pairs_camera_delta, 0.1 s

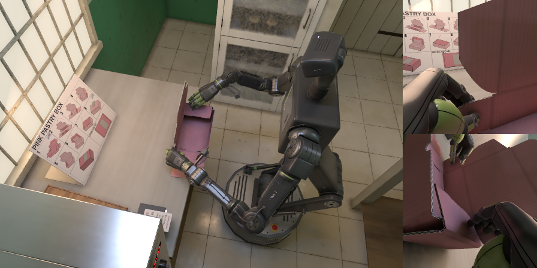R -18 -156 1576, -63 41 66, -50 45 -74, 79, tips 15 -1 125, 22 92 126, 4 95 126, -12 95 122, -27 95 107. L -129 77 1439, -18 -24 95, 86 43 27, 0, tips 15 -39 124, 20 -54 126, 4 -51 125, -12 -47 121, -28 -49 110. Base. Camera 2075, 4 -56 -83

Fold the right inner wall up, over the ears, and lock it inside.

R: position x=+5 y=+0 z=+2 rotation rx=+0.8 ry=+6.6 rz=+2.2 grip=+7 thumb thumb_x=+0 thumb_y=-4 thumb_z=+0 index index_x=+0 index_y=+3 index_z=+0 middle middle_x=+0 middle_y=+4 middle_z=+0 ring ring_x=+0 ring_y=+4 ring_z=+0 little little_x=-1 little_y=+5 little_z=-2 | L: position x=+0 y=+0 z=+1 rotation rx=+0.0 ry=-0.1 rz=+0.1 thumb thumb_x=-4 thumb_y=-12 thumb_z=-5 index index_x=-1 index_y=+15 index_z=-6 middle middle_x=+0 middle_y=+1 middle_z=-1 ring ring_x=+0 ring_y=+1 ring_z=-1 little little_x=+0 little_y=-1 little_z=+0 | base forward=+0 left=+0 turn_left=+0.0
